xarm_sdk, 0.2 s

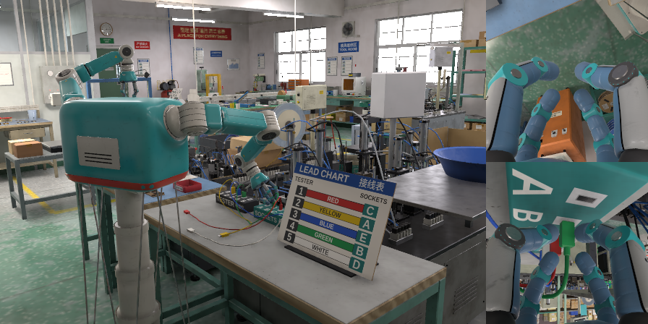R 464 -365 82, -3 -61 -79, 66 -60 44, 25, tips 0 -19 123, 19 0 123, 0 19 123, -19 0 123. L 426 356 510, 0 -1 -100, 1 -100 1, 24, tips 0 19 123, 19 0 123, 0 -19 123, -19 0 123. Base. Camera -1140 -1109 628, 86 47 -21, 48 -88 -2
right.set_servo_cartesian([464.2, -365.4, 82.1, 150.9, 25.3, 34.3])
right.set_gripper_position(166)
right.move_thumb(0.0, -19.1, 123.0)
right.move_index(18.7, 0.0, 123.2)
right.move_middle(0.0, 19.0, 122.9)
right.move_ring(-19.3, 0.0, 123.1)
left.set_servo_cartesian([426.4, 355.8, 510.3, 179.5, 0.0, 0.3])
left.set_gripper_position(162)
left.move_thumb(0.0, 18.7, 123.0)
left.move_index(18.6, 0.0, 122.9)
left.move_middle(0.0, -18.7, 123.1)
left.move_ring(-18.5, 0.0, 122.9)
base.move(0.0, 0.0, 0.0)

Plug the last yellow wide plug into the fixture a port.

right.set_servo_cartesian([463.9, -358.8, 96.7, 150.9, 25.3, 34.4])
right.set_gripper_position(168)
right.move_thumb(0.0, -18.5, 122.7)
right.move_index(19.5, 0.0, 122.9)
right.move_middle(0.0, 18.8, 122.9)
left.set_servo_cartesian([426.2, 355.9, 510.3, 179.5, 0.0, 0.3])
left.move_thumb(0.0, 18.5, 123.3)
left.move_index(18.9, 0.0, 123.0)
left.move_middle(0.0, -19.0, 123.2)
left.move_ring(-18.9, 0.0, 123.0)
base.move(-0.2, 0.0, 0.0)
